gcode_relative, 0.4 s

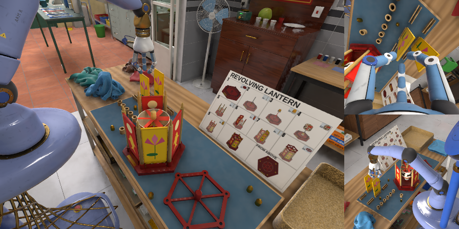R 568 99 1038, -1 -1 -100, 100 5 -1, 26, tips 0 -21 146, 18 11 147, -18 11 147. Base. Camera 187 -594 1396, 49 61 -62, 80 -60 4

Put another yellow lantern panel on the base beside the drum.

G91 G1 X3.9 Y10.3 Z-1.0 A0.4 B0.3 C-1.5 S25.9
